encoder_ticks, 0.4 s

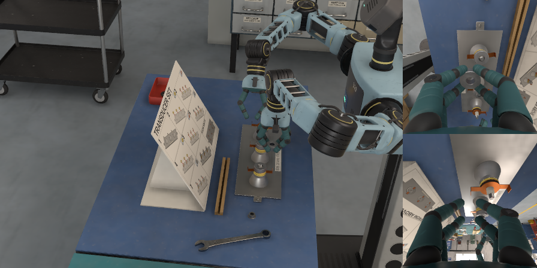R joints 101 65 -102 124 -70 55 59, 410 -102 101, 7 57 -82, -99 10 -1, 19, tips 19 -17 132, 19 18 131, -19 17 131, -19 -17 132. L joints 121 42 -106 124 -69 83 71, 362 112 136, 0 0 -100, 99 -11 0, 8, tips 20 13 129, 19 -12 129, -19 -15 130, -19 15 130. Torso joints 592. Base. Camera 565 1517 1164, 1 -82 -58, -100 -2 2
3199,2783,891,3458,1249,2672,2716,19,19,-17,132,19,18,131,-19,17,131,-19,-17,132,3423,2530,843,3457,1268,2987,2854,8,20,13,129,19,-12,129,-19,-15,130,-19,15,130,592,0,0,2048

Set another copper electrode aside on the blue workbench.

3176,2777,880,3450,1240,2656,2701,12,18,-14,131,19,14,131,-19,14,131,-19,-14,132,3423,2530,843,3457,1269,2988,2854,0,19,6,126,19,0,125,-19,-2,125,-19,2,125,592,0,0,2048
